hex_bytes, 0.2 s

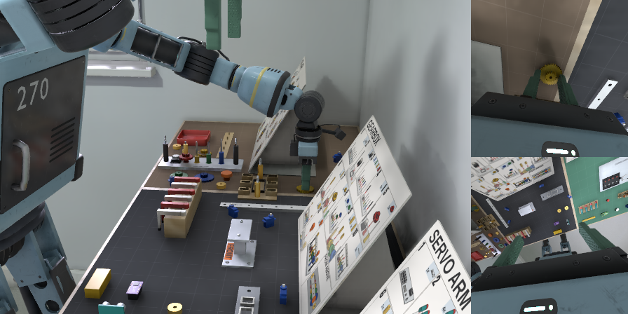R -16 121 857, 0 100 0, -24 0 -97, 110. L 188 579 1362, -1 100 0, -10 0 -100, 35. Base. Camera 600, 0 35 94, 100 0 0

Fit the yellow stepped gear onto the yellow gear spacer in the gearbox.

800800800800800800000800800800800800800EC2800800800
